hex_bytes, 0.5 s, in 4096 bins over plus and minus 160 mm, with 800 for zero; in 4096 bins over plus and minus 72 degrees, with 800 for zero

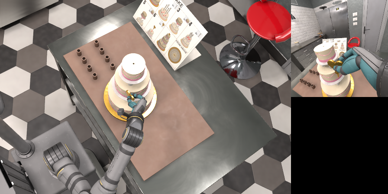R 41 1204 494, -47 57 68, 82 0 57, 1, tips 13 31 104, 17 45 105, 3 45 105. Base. Camera 1570, 8 92 38, 100 -8 0

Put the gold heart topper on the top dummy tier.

D26A0A7947EA7F981FFFF800800800800800800800800800800800800
